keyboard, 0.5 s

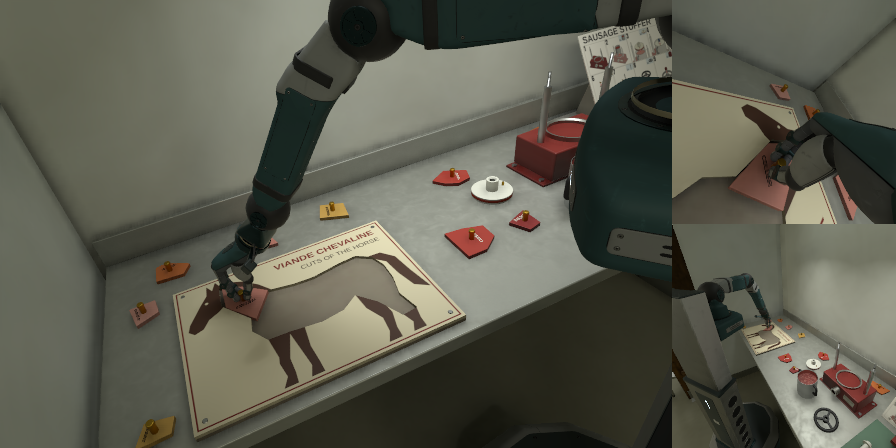R -280 597 653, 1 100 -2, -93 2 36, 6, tips 15 34 124, 24 54 126, 6 57 125. Base. Camera 637, -8 57 82, 99 14 0

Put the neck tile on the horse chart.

> f4 w2 x6 thumb 1 0 0 index -1 -1 -1
